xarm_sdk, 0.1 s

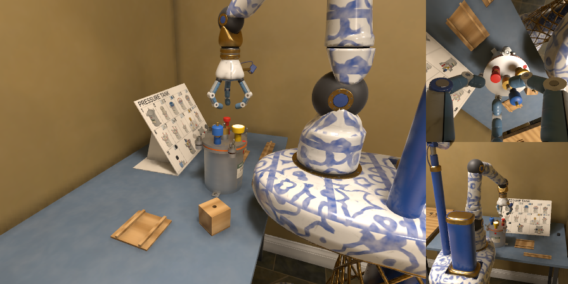R 352 -132 258, 0 -1 -100, -36 93 -1, 45, tips 0 -30 132, 27 15 132, -27 15 132. Base. Camera 147 609 453, 30 -87 -38, -94 -33 0
arm.set_servo_cartesian([351.9, -131.8, 257.6, -179.5, 0.1, -159.1])
arm.set_gripper_position(268)
arm.move_thumb(0.0, -30.3, 132.4)
arm.move_index(26.5, 14.9, 132.2)
arm.move_middle(-26.6, 15.0, 132.0)
base.move(0.0, 0.0, 0.0)

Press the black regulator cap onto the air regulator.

arm.set_servo_cartesian([351.8, -131.7, 257.4, -179.6, 0.1, -159.1])
arm.set_gripper_position(265)
arm.move_thumb(0.0, -30.0, 132.4)
arm.move_index(26.3, 14.7, 132.1)
arm.move_middle(-26.8, 14.8, 132.1)
base.move(0.0, -1.1, 0.0)
